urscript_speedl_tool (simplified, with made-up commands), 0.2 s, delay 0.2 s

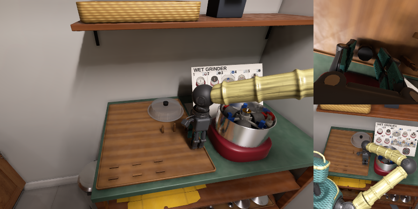R 175 528 493, 0 100 0, -16 0 99, 54. Base. Head 8 34. Camera 566, 0 56 83, 100 0 0

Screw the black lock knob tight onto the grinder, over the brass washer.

speedl(in_tool([-0.002, 0.002, 0.003, 0.00, 0.00, 0.00]), a=5)
rq_move(131)
set_base([0.000, 0.000, 0.00])
set_head([0.00, 0.00])
